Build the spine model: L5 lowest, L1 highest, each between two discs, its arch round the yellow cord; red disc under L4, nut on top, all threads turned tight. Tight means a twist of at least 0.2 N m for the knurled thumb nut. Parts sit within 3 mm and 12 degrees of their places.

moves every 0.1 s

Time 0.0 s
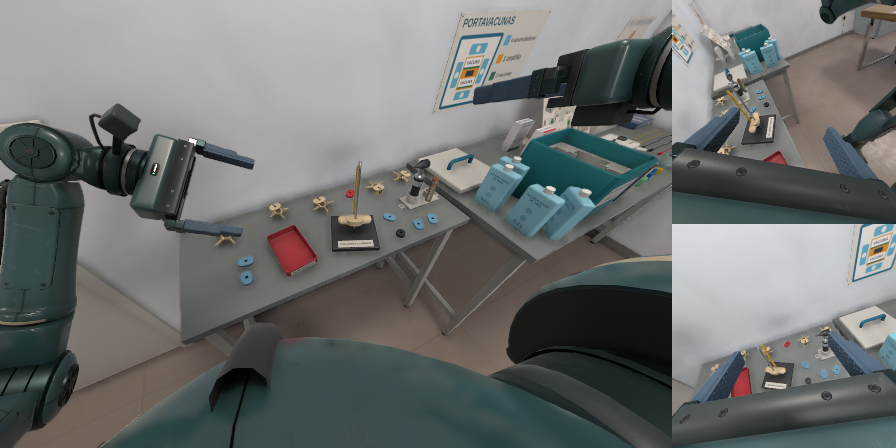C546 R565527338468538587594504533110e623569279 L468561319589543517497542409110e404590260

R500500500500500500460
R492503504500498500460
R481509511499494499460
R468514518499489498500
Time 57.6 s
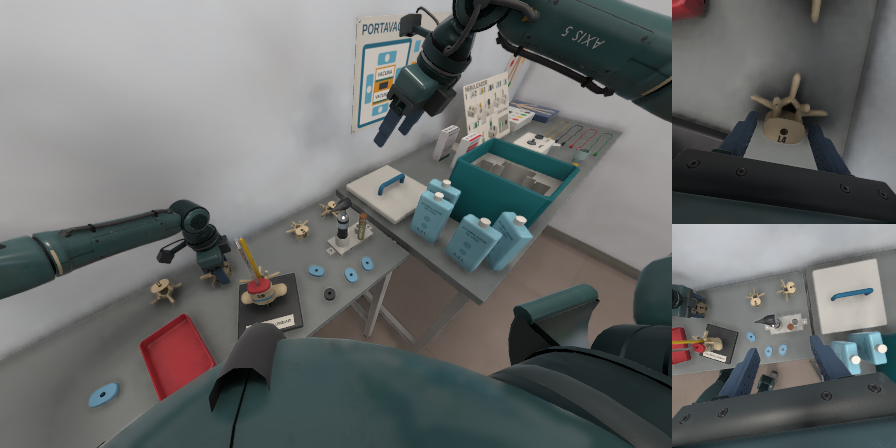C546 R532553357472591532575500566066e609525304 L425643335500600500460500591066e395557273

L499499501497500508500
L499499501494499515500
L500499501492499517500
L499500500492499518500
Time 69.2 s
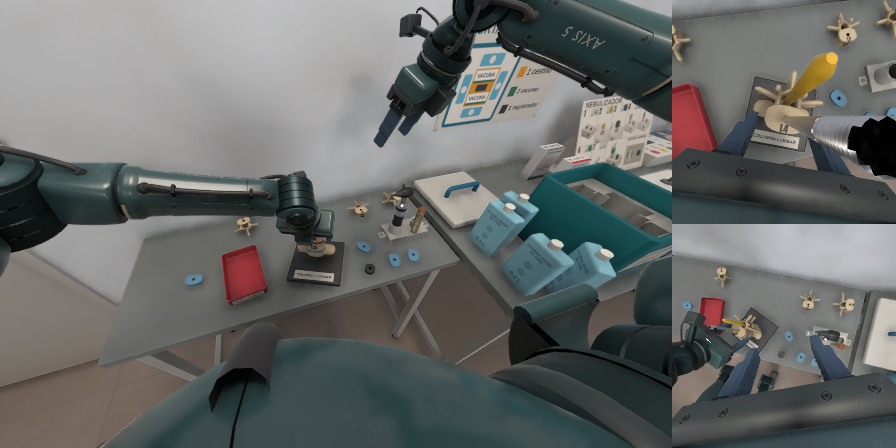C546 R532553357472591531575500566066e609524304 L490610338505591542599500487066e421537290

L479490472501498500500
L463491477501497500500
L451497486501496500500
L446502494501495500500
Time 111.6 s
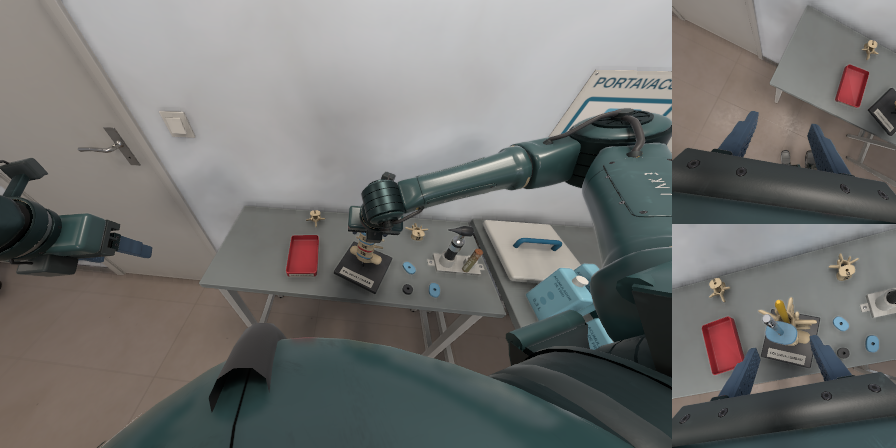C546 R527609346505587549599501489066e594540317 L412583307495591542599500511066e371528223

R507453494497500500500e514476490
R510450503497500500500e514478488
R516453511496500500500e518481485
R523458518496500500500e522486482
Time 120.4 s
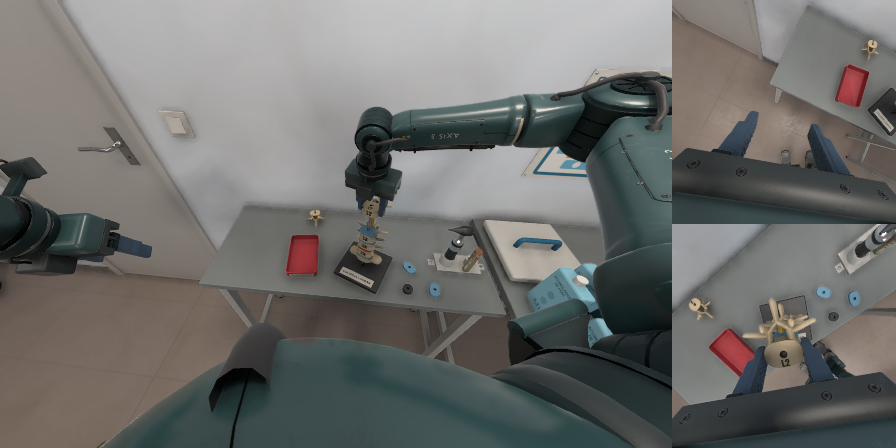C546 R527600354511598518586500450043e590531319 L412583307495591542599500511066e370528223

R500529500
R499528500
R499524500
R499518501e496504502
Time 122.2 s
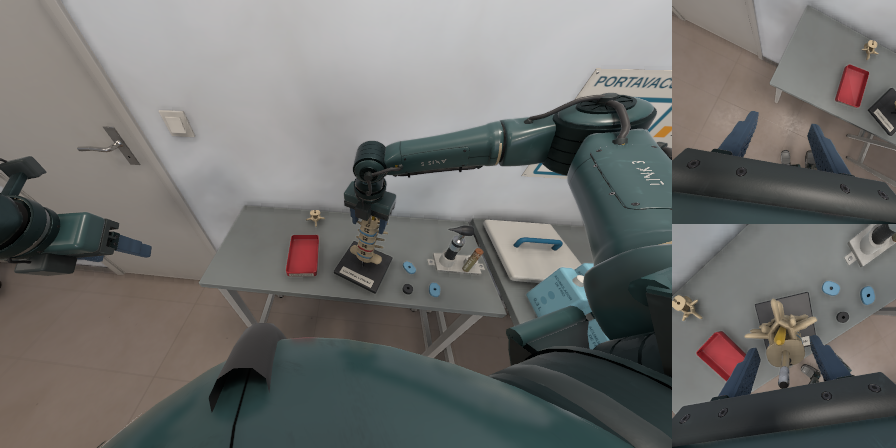C546 R527614354510598518587500450065e588536320 L412583307495591542599500511066e371527223

R495496489
R489493477
R489492464
R494493455500501499500
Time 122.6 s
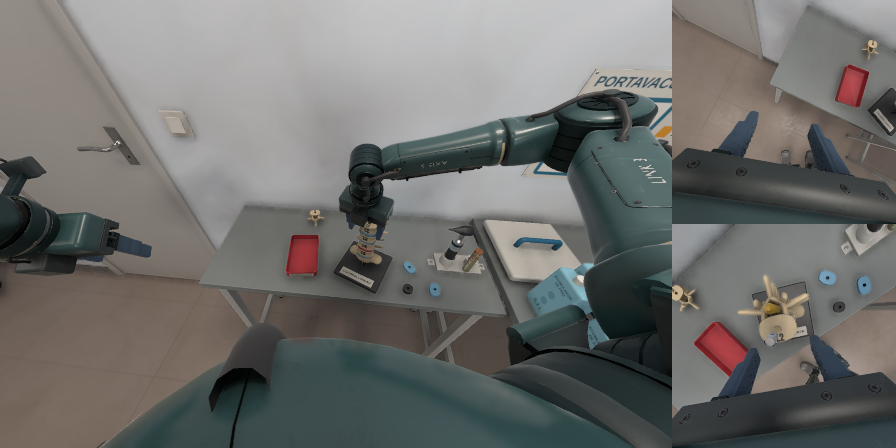C546 R523611345510598518587500450065e588535320 L412583307495591542599500511066e371527223

R505496453500502499500
R518498458500503500500
R534500475500503500500e532499483
R546501494500502500500e542498474
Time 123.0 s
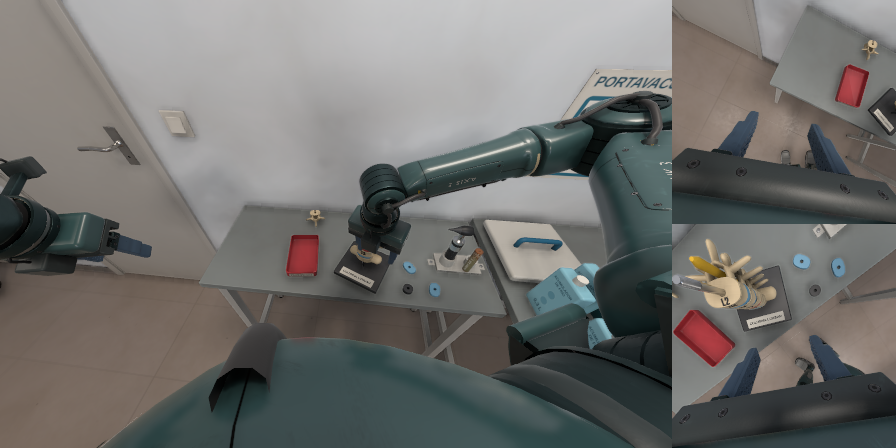C546 R528610328511598518585500447065e596535316 L412583307495591542599500511066e371527223

R551503506500502500500
R550506511499502500500
R544515516499503500500
R538525520500503500500
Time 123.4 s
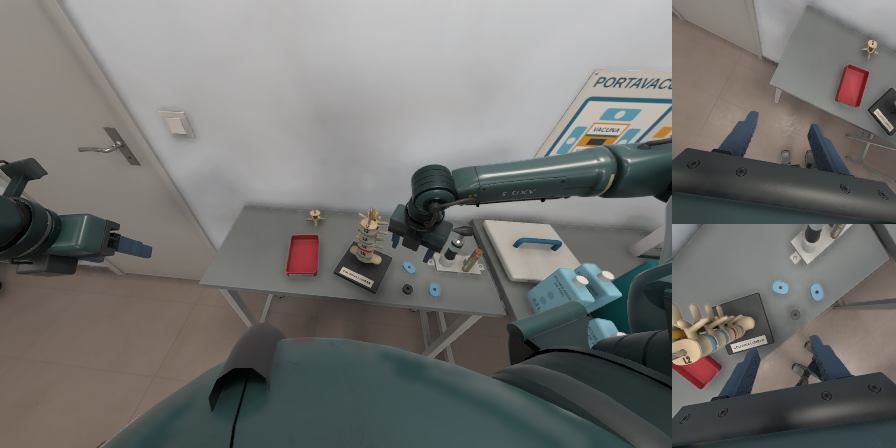C546 R549613331511598517583501444065e614538302 L412583307495591542599500511066e370528223

R528534522500502499500
R519540523500502499500
R512544523500502500500e491508511
R509545523501502501500
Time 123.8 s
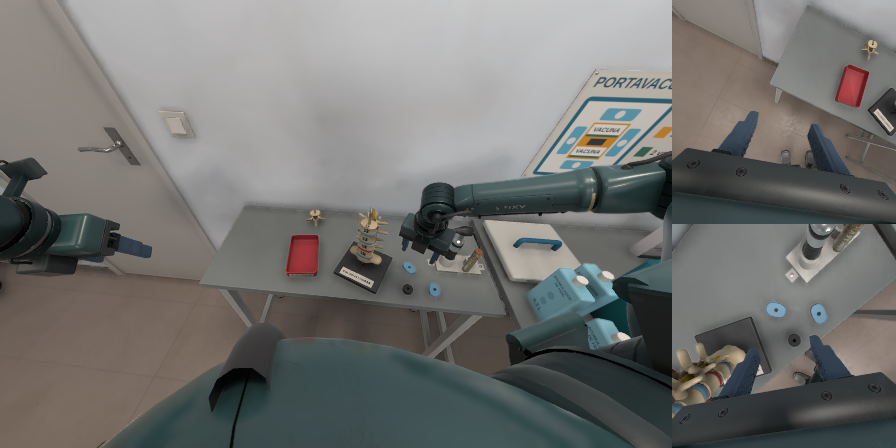C546 R561631341512598516581500441065e614542302 L412583307495591542599500511066e371528223

R508545523501503500500
R508544522500503500500
R506536518
R504525513
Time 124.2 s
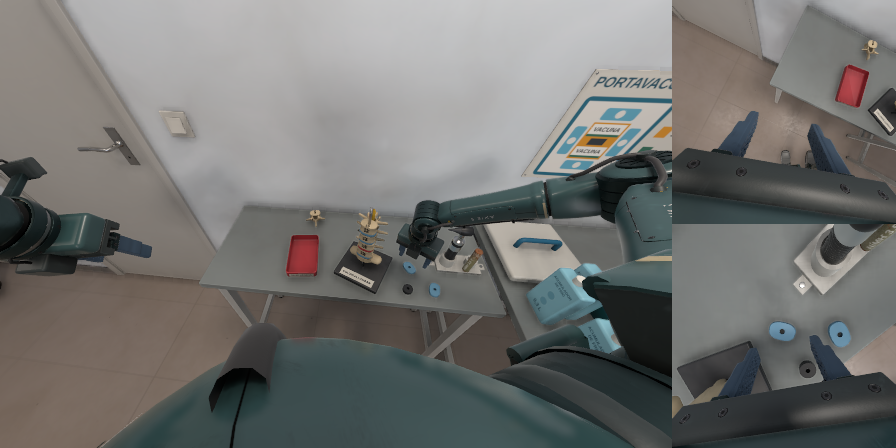C546 R565649350513598516579499439065e607549308 L412583307495591542599500511066e371528223

R502512507501501500500
hold
hold
hold
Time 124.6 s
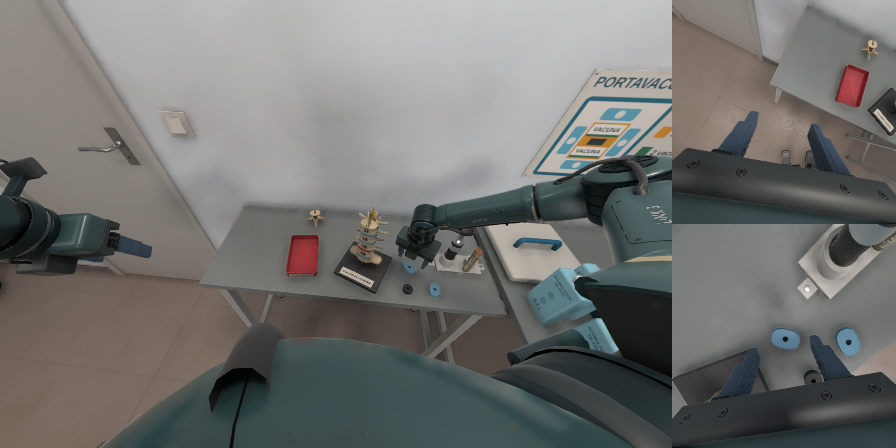C546 R566652352513598516579500438065e605551309 L412583307495591542599500511066e371528223

R500509500500500500494
R501519501e492507505
R501523501500501500500e490509506
R501521501e492509504
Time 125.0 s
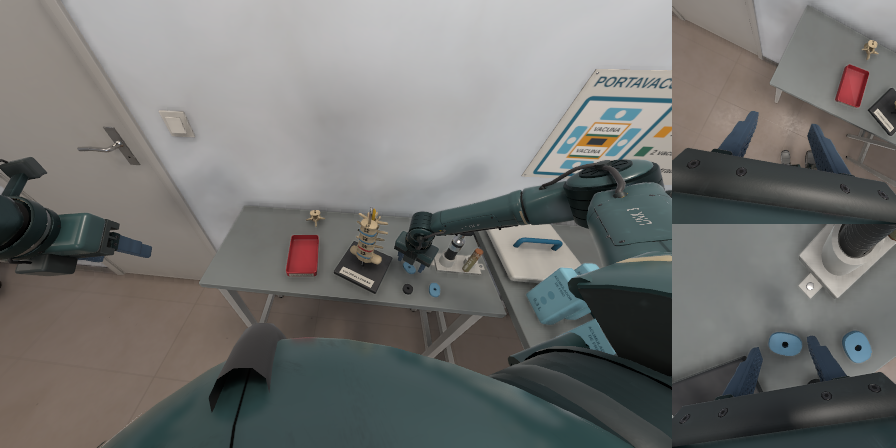C546 R566660353513598516578500438059e602553311 L412583307495591542599500511066e371527223

R501517501
R501511501
R500505501
hold
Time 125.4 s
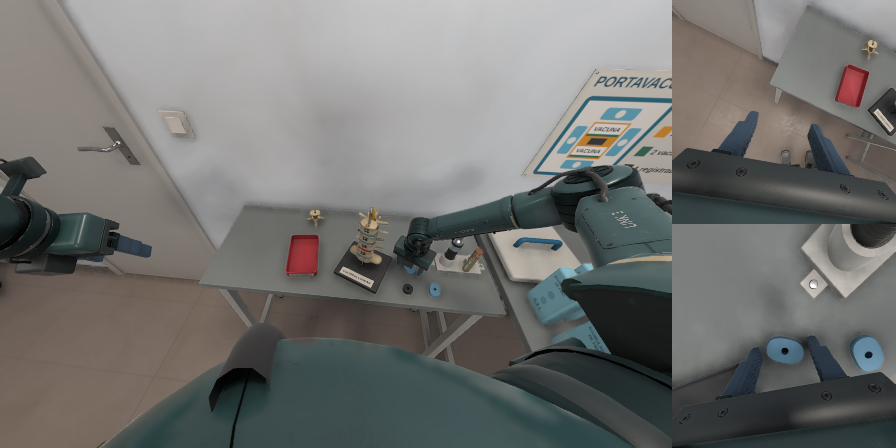C546 R567664353513598516578500438059e600556312 L412583307495591542599500511066e371528223

hold
R500500500500500501482
hold
hold
hold
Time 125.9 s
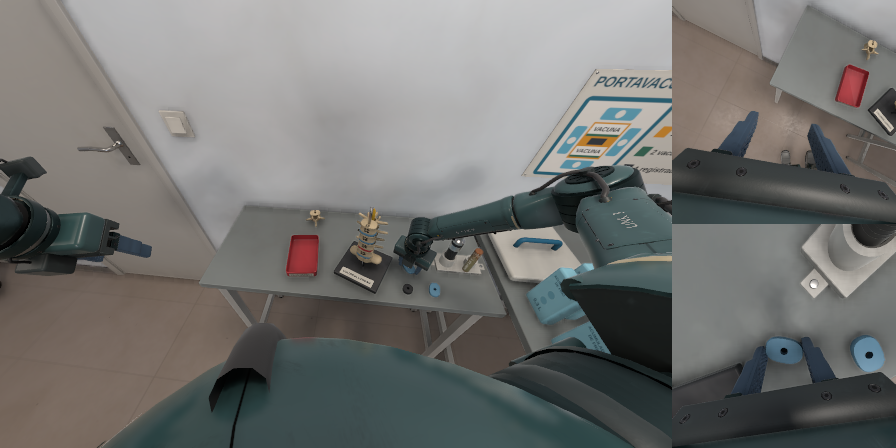C546 R567664353512598516578501438045e600556312 L412583307495591542599500511066e370528223

hold
hold
R500487500500500500495
R500472500500499500500
R499460500500496499500
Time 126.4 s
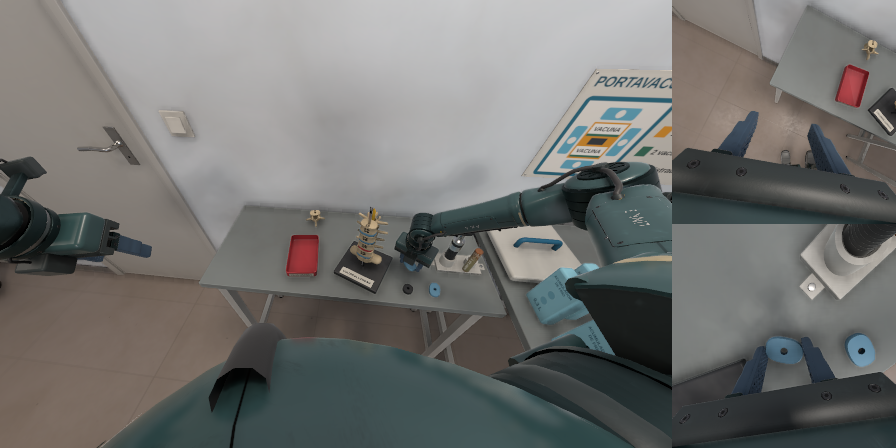C546 R567660353512598516578501438045e603553310 L412583307495591542599500511066e371527223

R498452500500493499500e517476490
R497449500500492500500e516476489
R497448499499492500500e517477487
R497448499499492500500e516482487
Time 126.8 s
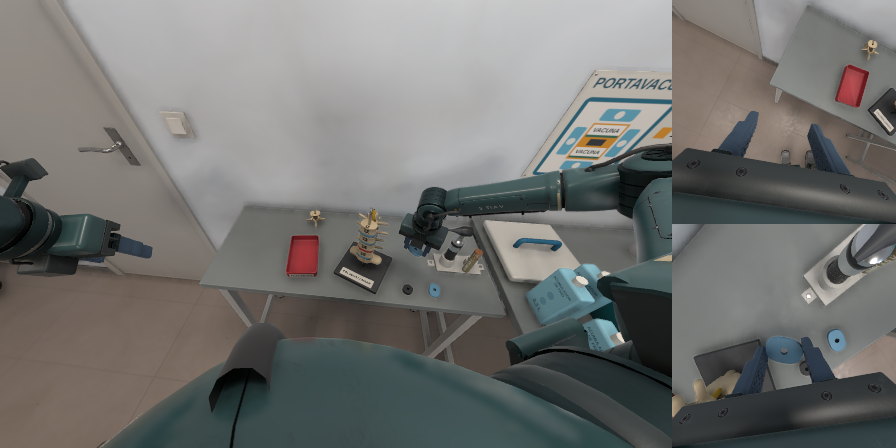C546 R565637353511598518585500447045e610544305 L412583307495591542599500511066e370528223

R497448500500491500500e513484486
R497449500500491500500
R497450500500492500500
R496449499499492500500
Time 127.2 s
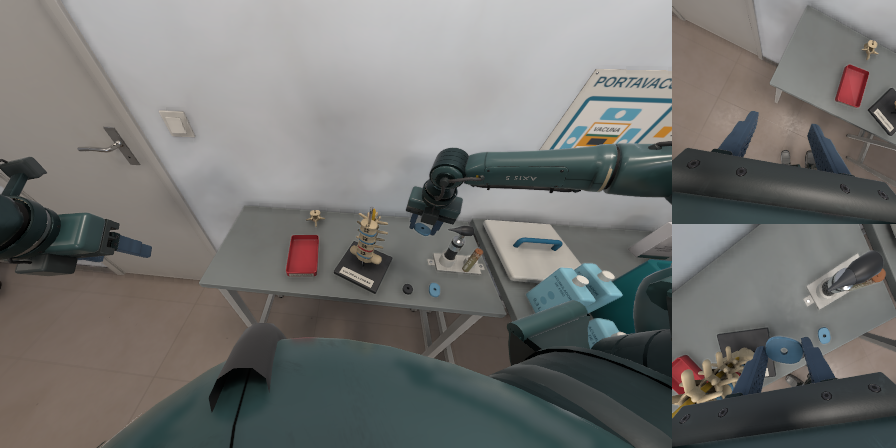C546 R564614353508598519591501458045e616537299 L412583307495591542599500511066e371528223

R492450499499491500500
R481456497500490499500
R469464496500490499500e488484512
R458478495500490500500e479484520
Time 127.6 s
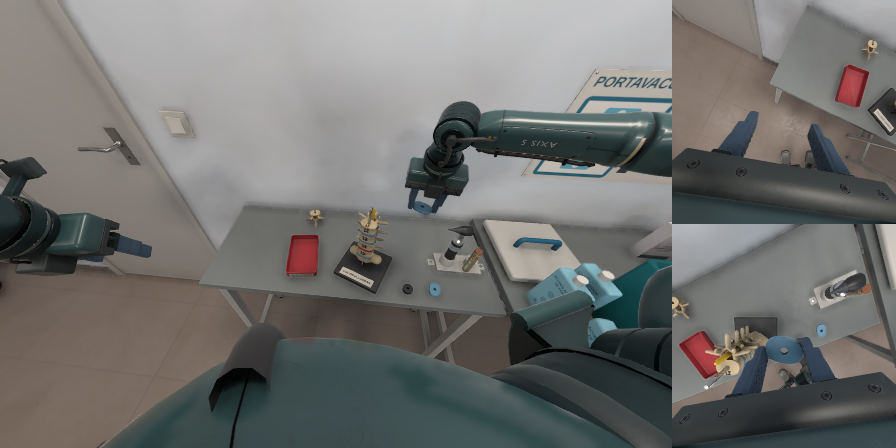C546 R556594352506598520596500472045e614532300 L412583307495591542599500511066e370528223

R452491493500491500500e473486524
R450498492500492500500
R451500493500492501500
R459501494499493501500
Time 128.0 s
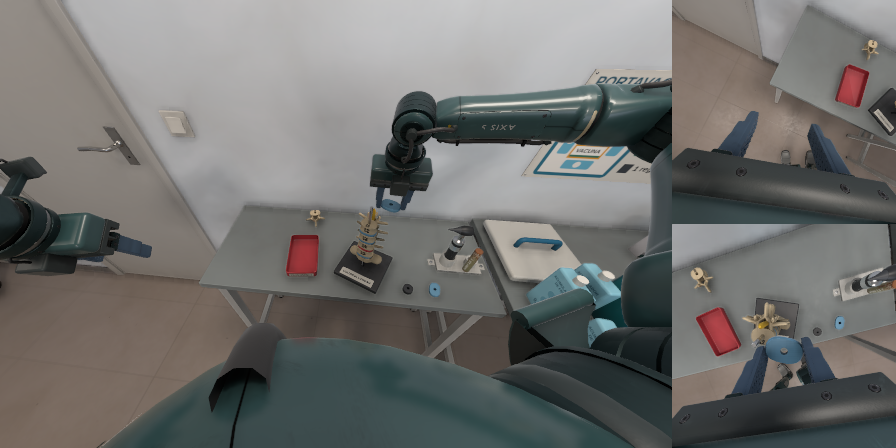C546 R534592349503598521599500485045e601527311 L412583307495591542599500511066e371528223

R470500496500495500500
R485500498
R496500499
R500500500500500501500
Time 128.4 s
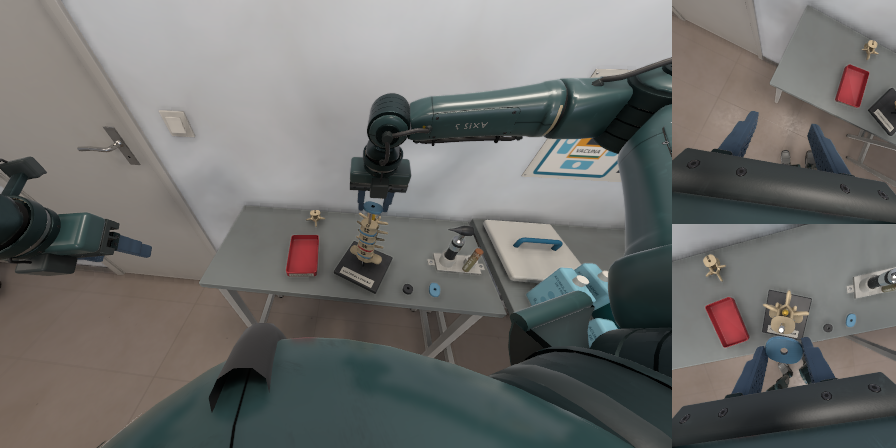C546 R526592348503598521599500489045e595526315 L412583307495591542599500511066e371527223

hold
R500500501
R501501506
R502502512
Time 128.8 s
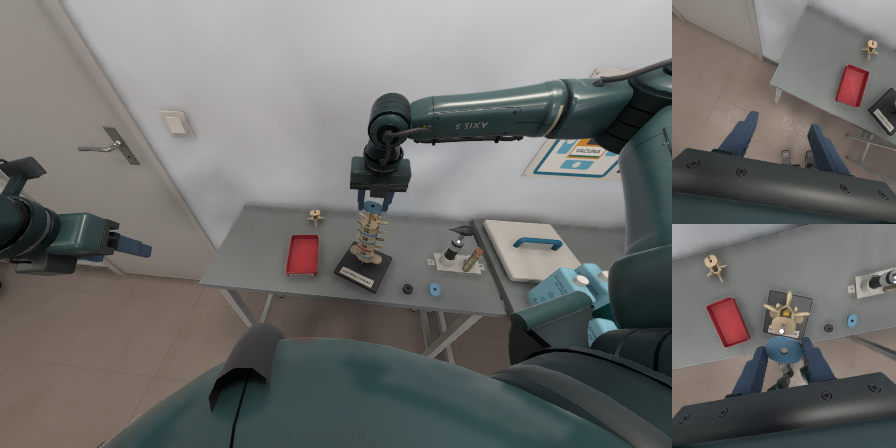C546 R526592349502598521599500489045e595526315 L412583307495591542599500511066e371528223

R502502514
R501502512
R500503507
R500504502
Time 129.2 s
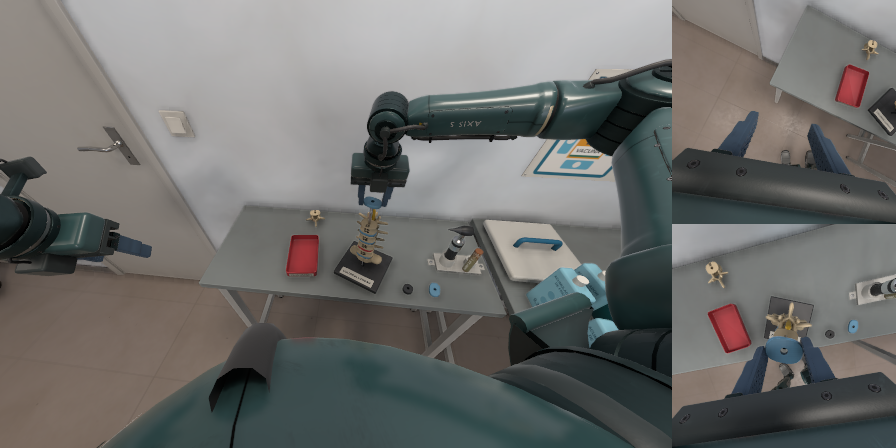C546 R527593354502598521599500489045e594527316 L412583307495591542599500511066e371528223

R500505500
R500505499
R500505500
R500505500
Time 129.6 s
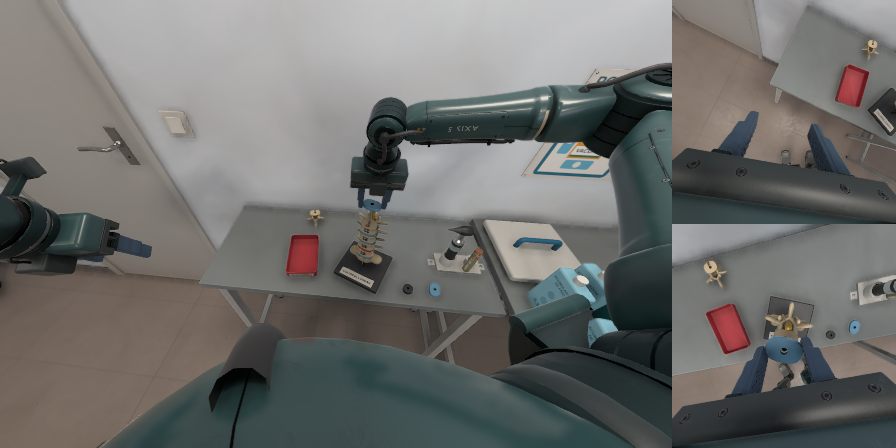C546 R527595354502598521599500489045e594528316 L412583307495591542599500511066e371528223

R500503500
hold
hold
R500511500e499501501
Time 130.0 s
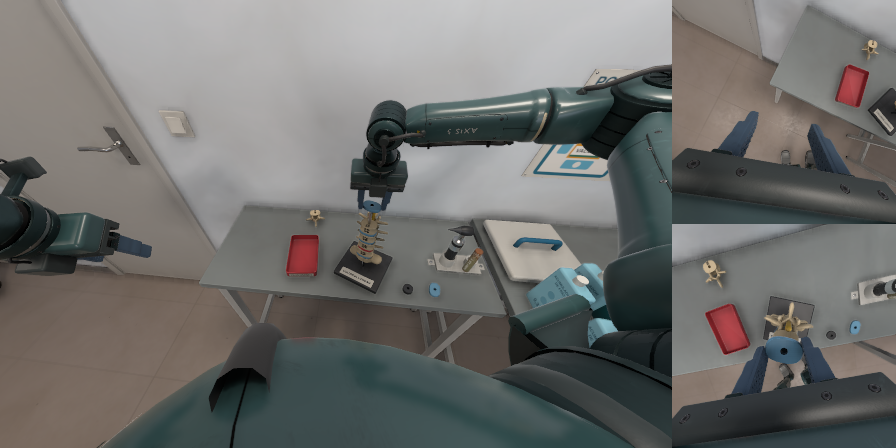C546 R527596354502598521599500489045e594528316 L412583307495591542599500511066e371528223

R500521500e498504502
R500526500
R500525500
R500520500
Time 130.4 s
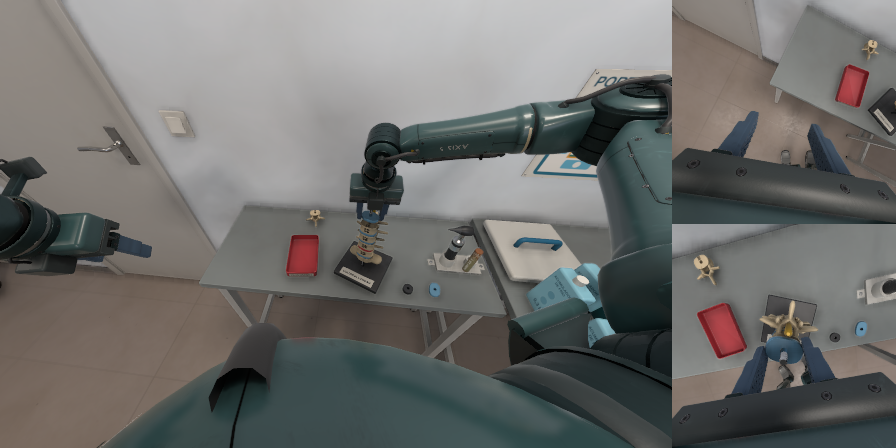C546 R527606354502598521599500489045e593532317 L412583307495591542599500511066e371528223

R500512500
R500505500
R500502500
hold
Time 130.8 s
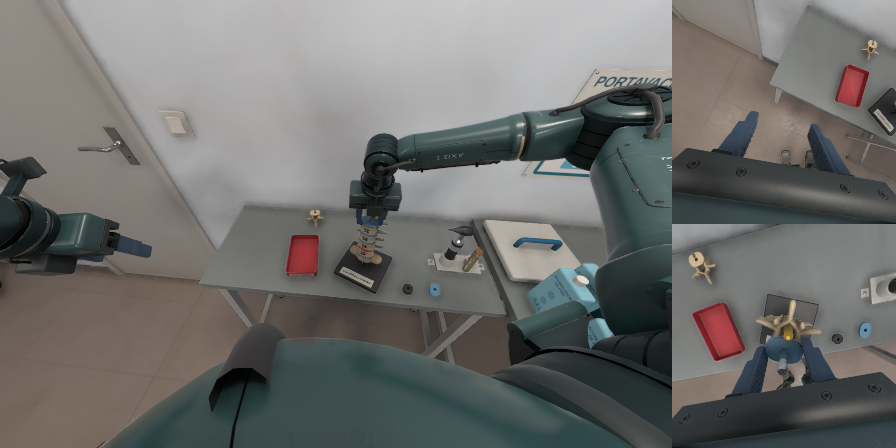C546 R527609354502598521599500489045e593533318 L412583307495591542599500511066e371528223

hold
R500499500500500500521
hold
hold
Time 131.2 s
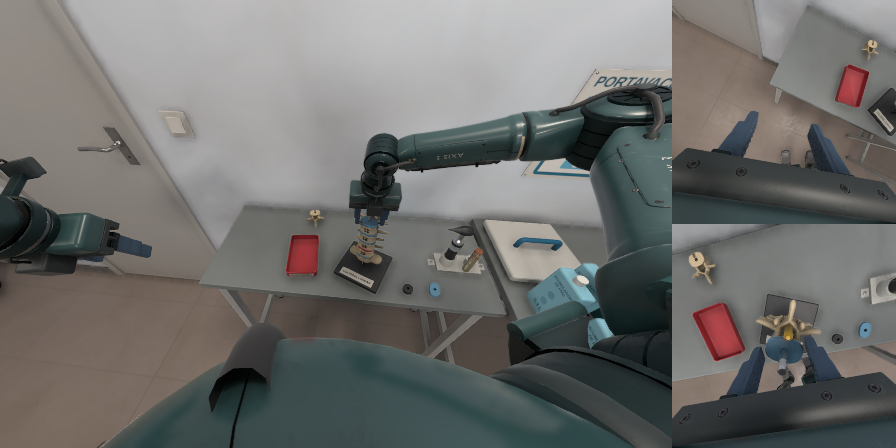C546 R527609354502598521599500489057e593533318 L412583307495591542599500511066e371528223

hold
hold
hold
R499497488
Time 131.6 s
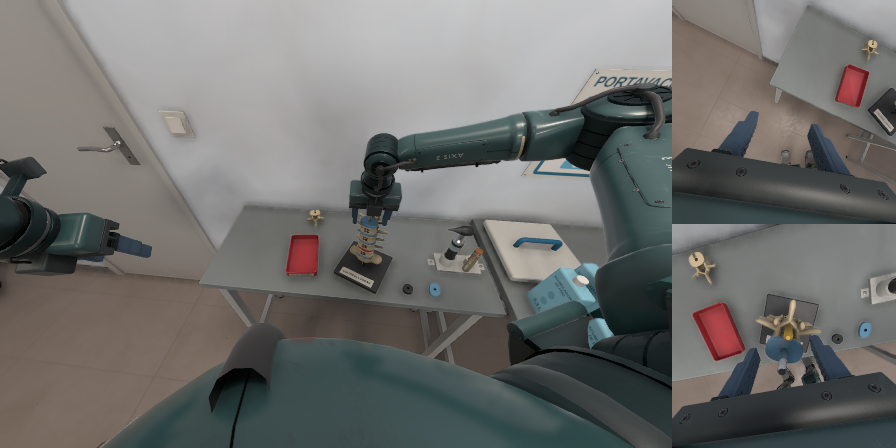C546 R527609353502598521599500489066e593533318 L412583307495591542599500511066e371528223

R499491477500499500500
R503479475502493500500
R508467479504486500500
R513459489505479500500
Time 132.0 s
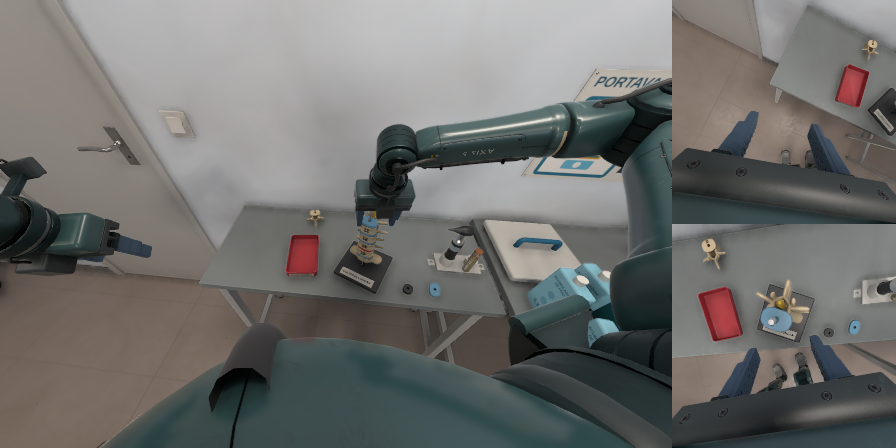C546 R529598343499597525600500504066e599530313 L412583307495591542599500511066e371528223

R516456498506475501500e529488475
R517453502507474502500e532491471
R517452503507473502500e531497470
R517453502506473502500e527500471
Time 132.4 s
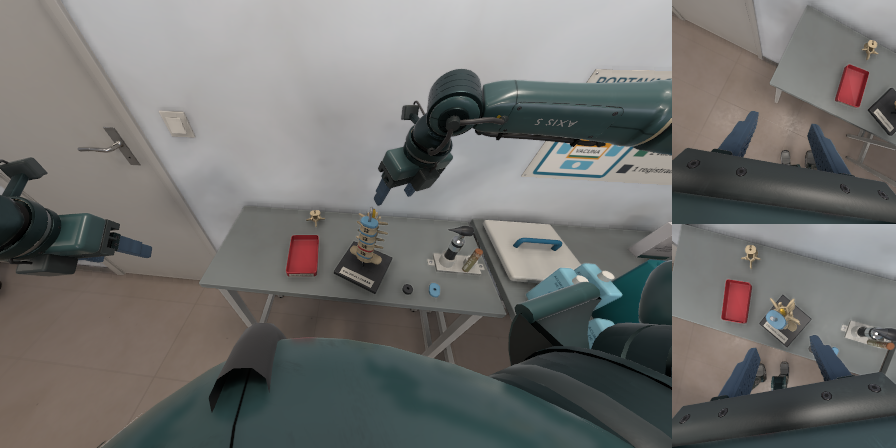C546 R536577344485594532590500543066e612527301 L412583307495591542599500511066e370527223

R515455501506474503500
R512464501505480503500
R509475501503485502500
R504487501501492501500
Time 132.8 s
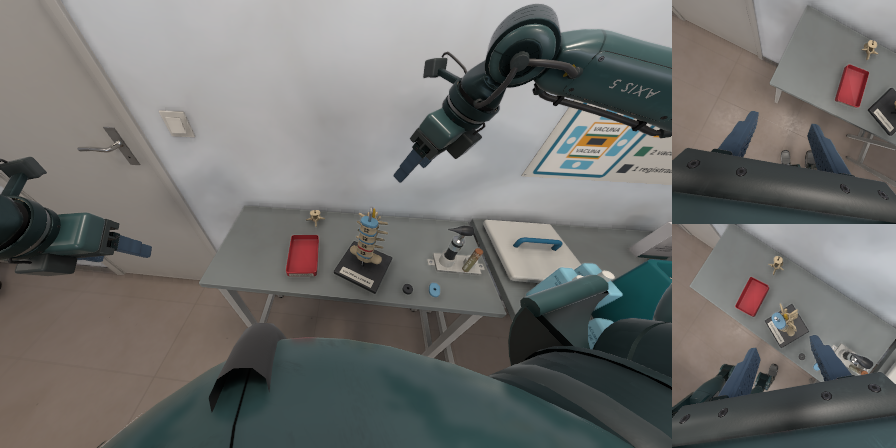C546 R541564344473591532576500565066e620528292 L412583307495591542599500511066e370528223

R501496500
hold
R500500500500500500500
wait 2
B502500494
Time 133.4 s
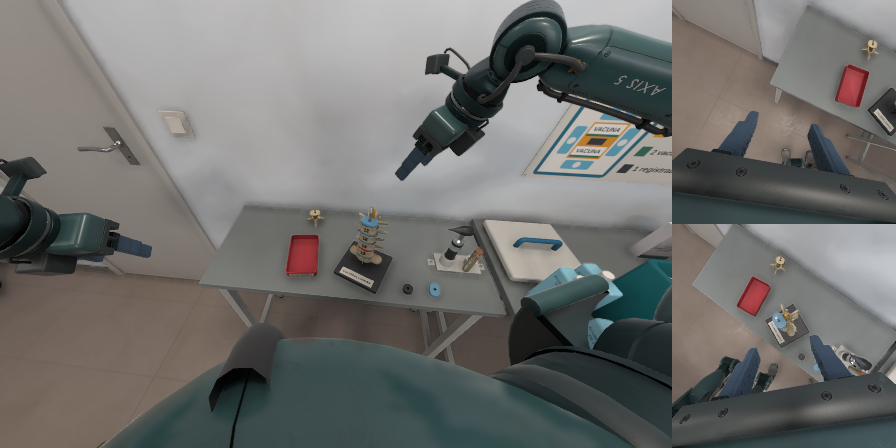C546 R541563344472591531575500566066e620528292 L412583307495591542599500511066e371528223

B504502484
B506503473
B509505462
B511506452
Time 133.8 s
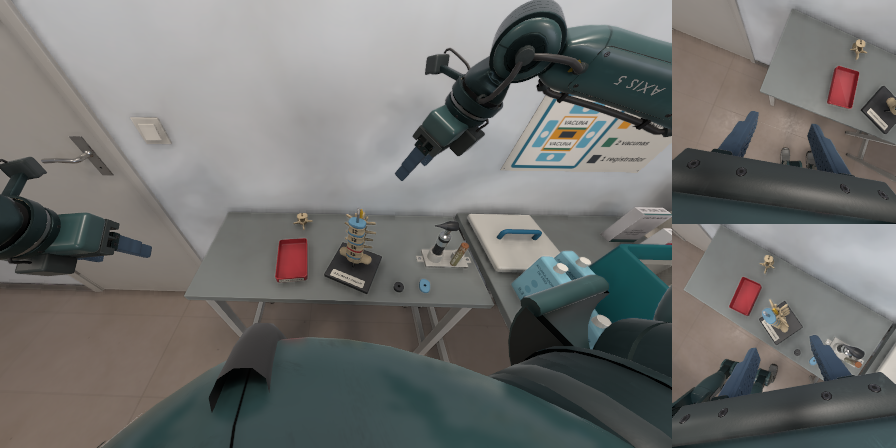C546 R541563344472591531575500566066e620528292 L412583307495590542599500511066e370528223

B513506443
B515507435
B516508430
B517508426
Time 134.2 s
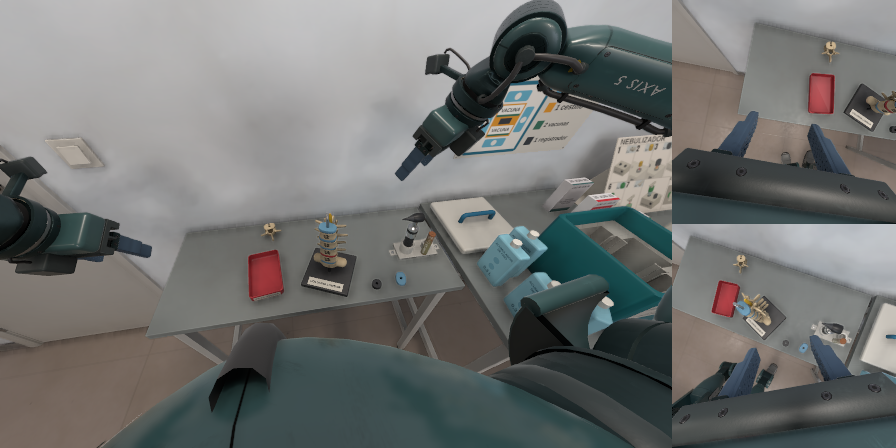C546 R541563344472591531575500566066e619528294 L412583307495591542599500511066e371527218

B518508423
B518509422
B518509423
B518508424
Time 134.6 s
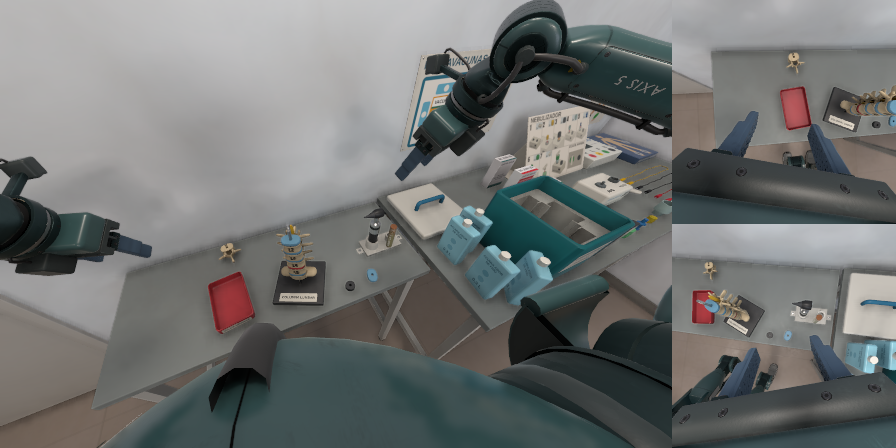C546 R541563344472591531575500566066e620528292 L412583307495591542599500511066e371527223

B517507429
B515507435
R500500500 B513507442
B511506451
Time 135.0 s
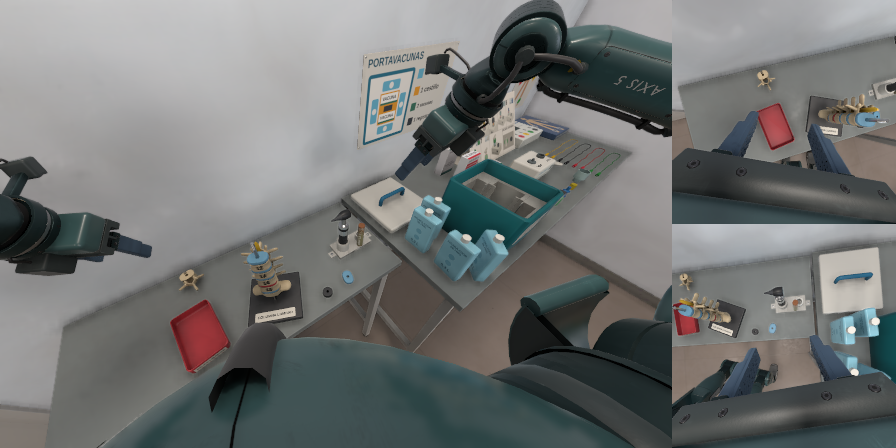C546 R541563344472591531575500566066e620528293 L412583307495591542599500511066e371527220

B509505461
B507503470
B504502481
hold
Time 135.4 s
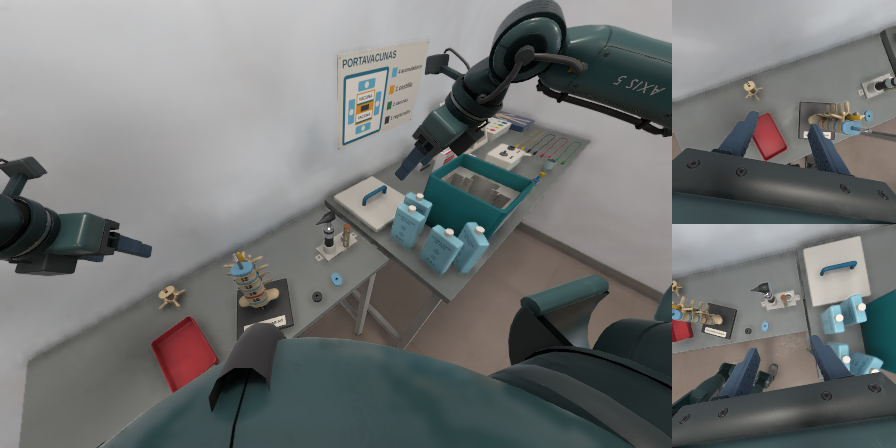C546 R541563344472591531575500566066e620528292 L412583307495591542599500511066e370527223

hold
hold
hold
hold
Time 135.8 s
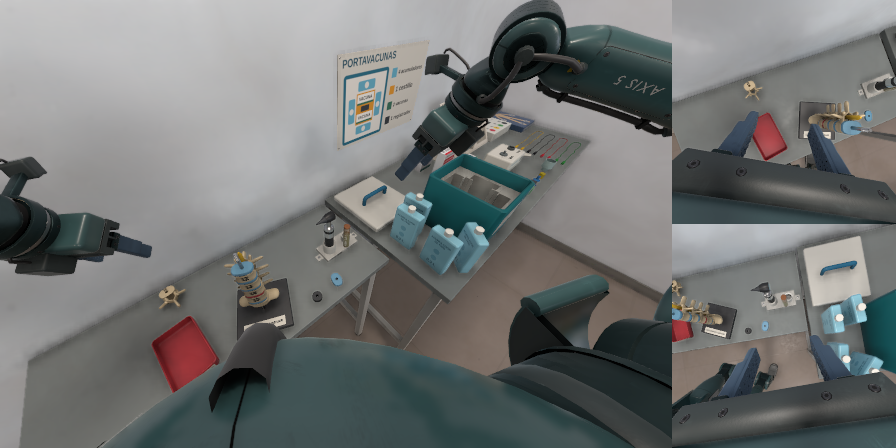C546 R541563344472591531575500566066e620528292 L412583307495591542599500511066e371528223

L497505501499492500500
L493511502497483499500
L491516504496475498500
L490518504495470498500
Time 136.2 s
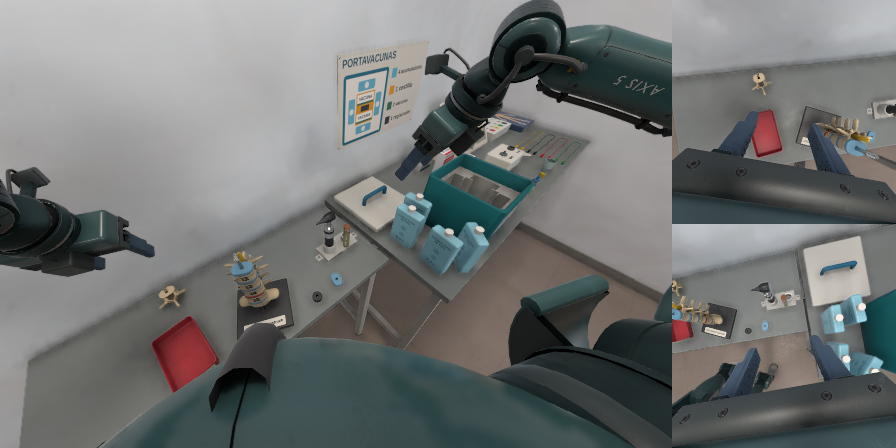C546 R541563344472591531575500566066e620528292 L409588308486593535592500539066e371527228

L489519504495469497500
L489520504495468496500e506496524
L489520503496468496500
L490519504497468496500
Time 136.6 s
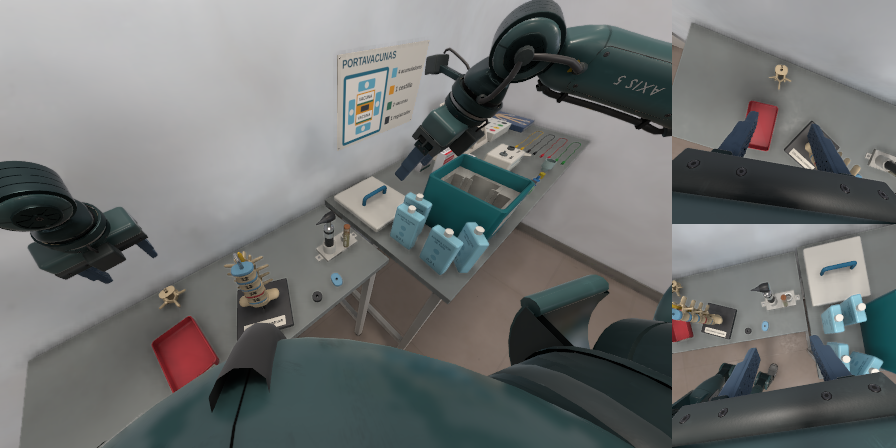C546 R541563344472591531575500566066e620528292 L405597309477596519564500577066e374526239

L491520503497468495500
L491519504497468495500
L492520504498468494500e505505515
L492520504499468494500
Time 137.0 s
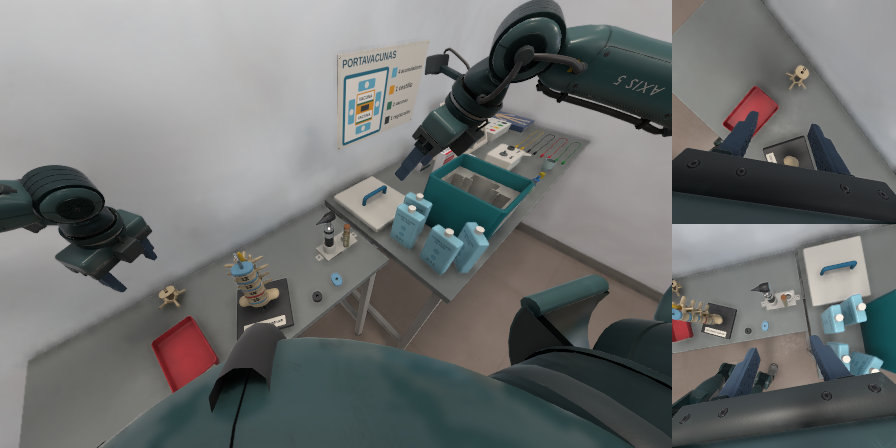C546 R541563344472591531575500566066e620528292 L401606311480598504520500598066e376528246

L492519505500468494500
L492519505501468494500
L493520505501468494500
L493520506502468494500e501510505
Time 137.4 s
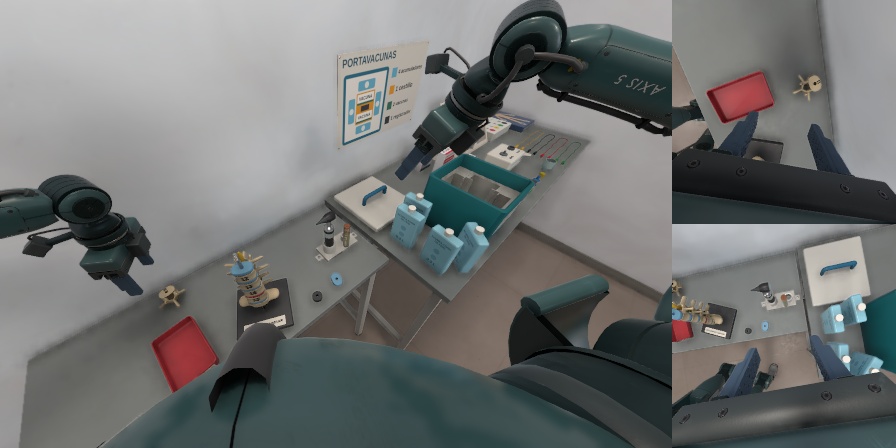C546 R541563344472591531575500566066e620528292 L398614313489599496471501596066e377533250

L492519507503468494500e501507504
L492519506503469495500
L493519507504468495500
L493519507505468496500
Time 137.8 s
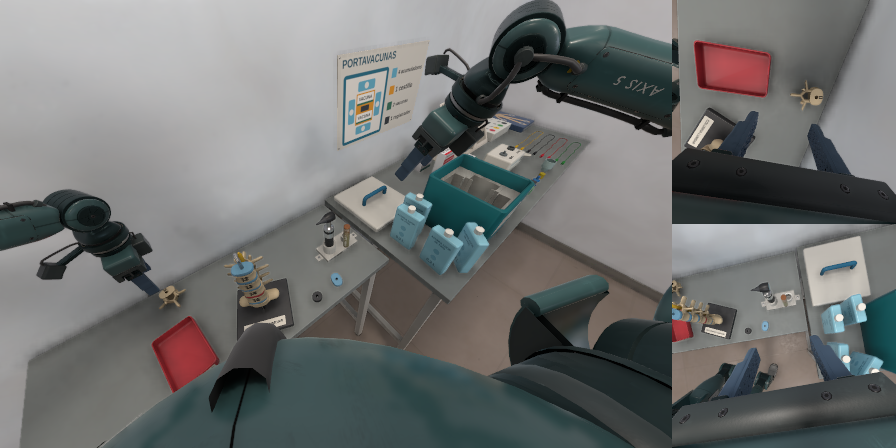C546 R541563344472591531575500566066e620528292 L395623316498600498429500570066e377537251

L491519507505469496500
L491519508505469496500
L491519508506468497500e500508501
L491519508506468498500
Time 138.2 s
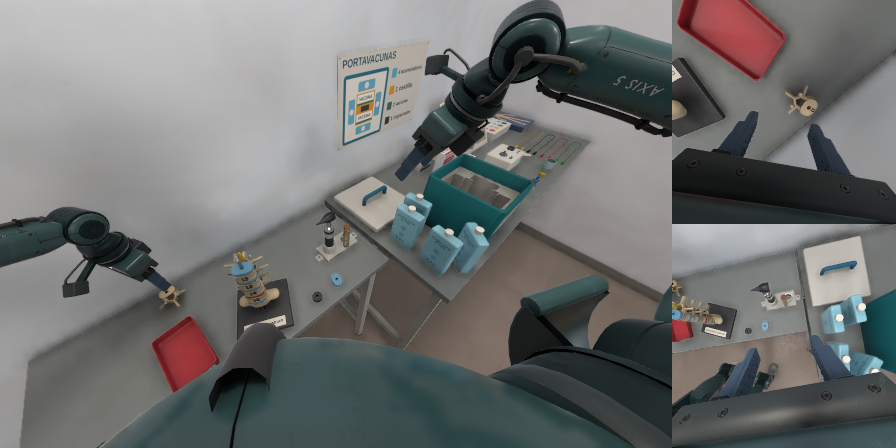C546 R541563344472591531575500566066e620528292 L391632320502600506404500529066e377542251

L491519508506468499500
L491519508506468500500
L490519508507468500500
L489519508507468501500e503508506
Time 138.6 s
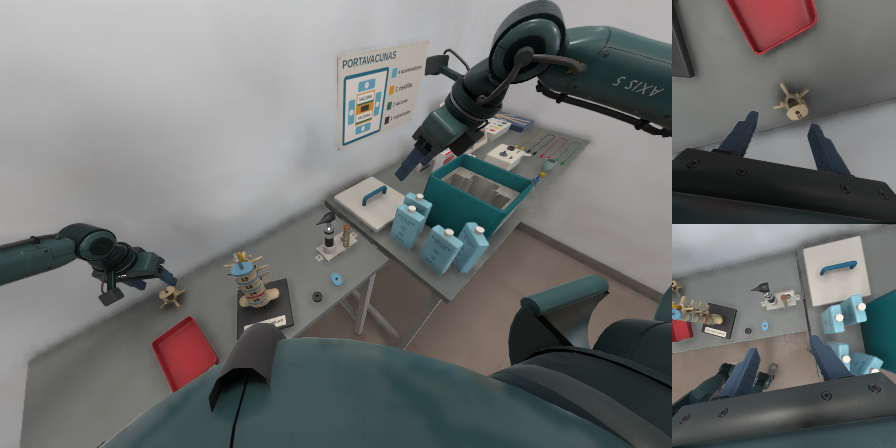C546 R541563344472591531575500566066e620528292 L386640323497599515402500481066e377546251

L489519508506468501500e505506509
L489518507506468502500
L489518506505468503500
L489518506505469503500
